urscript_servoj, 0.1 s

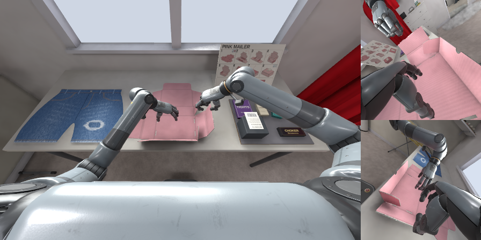R joints 34 64 -41 120 86 -62 -30, 489 -133 170, -1 -3 -100, 17 99 -3, 17, tips 17 23 108, 26 69 109, 6 44 74, -13 40 66. L joints 14 22 -24 104 56 -81 -47, 497 79 66, 0 -2 -100, -15 99 -2, 88, tips 16 5 124, 28 -99 125, 6 -100 124, -17 -99 121. Torso joints 667. Base. Camera 119 0 666, 52 0 -85, 0 -100 0
servoj([0.5882, 1.1133, -0.7204, 2.0897, 1.5072, -1.0899, -0.5206]) # right
rq_move(210) # right
set_thumb([0.017, 0.023, 0.108]) # right
set_index([0.026, 0.069, 0.109]) # right
set_middle([0.006, 0.044, 0.074]) # right
set_ring([-0.013, 0.040, 0.066]) # right
servoj([0.2516, 0.3888, -0.4137, 1.8232, 0.9696, -1.4075, -0.8155]) # left
rq_move(22) # left
set_thumb([0.016, 0.005, 0.124]) # left
set_index([0.028, -0.099, 0.125]) # left
set_middle([0.006, -0.100, 0.124]) # left
set_ring([-0.017, -0.099, 0.121]) # left
set_torso([0.667])
set_base([0.000, 0.000, 0.0000])

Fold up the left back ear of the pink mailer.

servoj([0.5019, 1.1837, -0.6540, 2.0790, 1.5840, -1.0415, -0.6162]) # right
rq_move(198) # right
set_thumb([0.017, 0.020, 0.107]) # right
set_index([0.027, 0.072, 0.109]) # right
set_middle([0.006, 0.044, 0.075]) # right
set_ring([-0.013, 0.040, 0.067]) # right
servoj([0.2712, 0.4495, -0.2925, 1.8118, 1.1041, -1.4611, -0.8745]) # left
rq_move(23) # left
set_index([0.028, -0.098, 0.125]) # left
set_middle([0.006, -0.099, 0.125]) # left
set_base([0.000, 0.000, -0.0002])
